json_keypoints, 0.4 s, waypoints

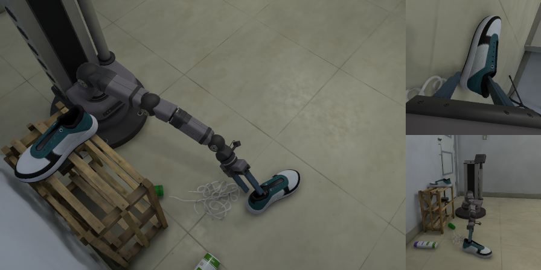R 842 157 58, 75 3 -66, 65 9 75, 78. Camera 1027 -346 1409, -34 36 -87, 74 67 -1
{"arm": {"points": [751.9, 153.4, 136.3, 810.5, 152.7, 20.6, 874.4, 161.9, 94.5]}}

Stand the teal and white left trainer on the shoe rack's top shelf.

{"arm": {"points": [747.3, 163.9, 139.2, 802.2, 164.2, 21.8, 868.5, 168.2, 93.5]}}
